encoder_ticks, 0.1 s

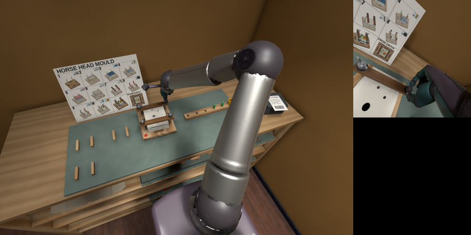R joints 37 43 48 100 -80 30 66, 620 -12 130, -2 0 -100, 99 -13 -2, 9, tips 12 30 124, 15 63 125, 7 44 75, -10 40 66, -22 39 60. Torso joints 712. Base. Camera 14 129 751, 59 -20 -78, -32 -95 0
2464,2542,2595,3185,1133,2395,2804,9,12,30,124,15,63,125,7,44,75,-10,40,66,-22,39,60,712,0,0,2048

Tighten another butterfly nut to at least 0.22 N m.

2298,2519,2483,3146,1150,2597,3171,6,19,33,124,15,63,126,6,44,75,-10,40,67,-21,39,60,712,0,0,2048
